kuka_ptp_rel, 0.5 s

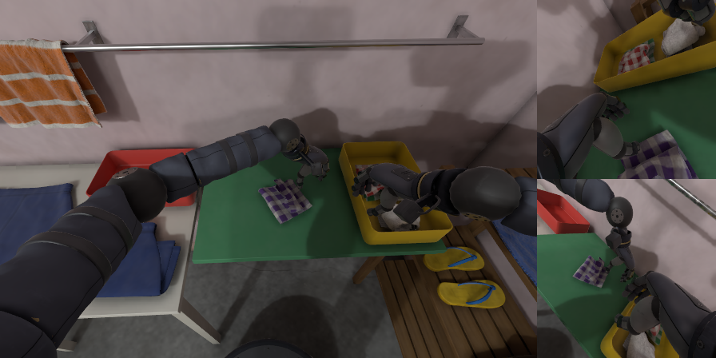R joints 80 79 -93 137 47 -46 53, 435 -213 973, 10 13 -99, 92 37 15, 35, tips 15 22 124, 21 72 125, 4 72 125, -12 72 122, -27 74 110. L joints 66 3 -78 65 63 -55 1, 583 -123 865, -3 4 -100, -52 85 5, 55, tips 14 -12 125, 21 -82 125, 4 -82 125, -13 -83 121, -27 -85 109. Torso joints 710. Base. Head 0 50. Camera 127 0 1416, 64 0 -77, 0 -100 0

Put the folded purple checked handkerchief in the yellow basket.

R: GRIP(34.3)
L: PTP_REL {A1 0.51, A2 -0.24, A3 1.24, A4 0.54, A5 -0.52, A6 1.55, A7 0.19}
L: GRIP(52.9)
L: SET_thumb({thumb_x 1.0, thumb_y -2.8, thumb_z 0.0})
L: SET_index({index_x 0.0, index_y 1.4, index_z 0.0})
L: SET_ring({ring_x -0.1, ring_y 1.2, ring_z 0.0})
L: SET_little({little_x 0.0, little_y 1.0, little_z 0.0})
